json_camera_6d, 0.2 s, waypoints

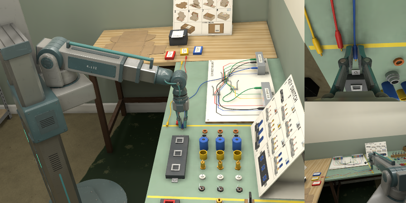R 141 105 1673, 11 88 47, 98 -2 -20, 9. Base. Camera 1005, -12 -84 -53
{"arm": {"position": [0.141, 0.105, 1.673], "rotation": [0.164, -0.480, 0.862, 0.981, -0.015, -0.196], "gripper": 0.009}, "base": [0.000, 0.000, 0.000]}

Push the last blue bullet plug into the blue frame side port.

{"arm": {"position": [0.139, 0.093, 1.670], "rotation": [0.163, -0.479, 0.862, 0.981, -0.014, -0.193], "gripper": 0.000}, "base": [0.000, 0.000, 0.000]}
